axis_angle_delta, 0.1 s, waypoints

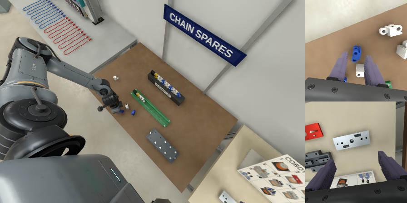R 340 -486 187, 0 0 -100, 0 100 0, 94. L 205 402 66, 0 0 -100, 49 87 0, 38. Base. Head 47 69. Camera 198 41 921, 25 26 -93, 73 -68 0

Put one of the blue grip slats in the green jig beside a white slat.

right position: 0.0 0.0 0.0
left position: 0.2 0.0 -1.2; rotation: 0.54 0.23 -0.81 0.7
base: 0.0 0.0 -0.1
head: -0.3 0.0
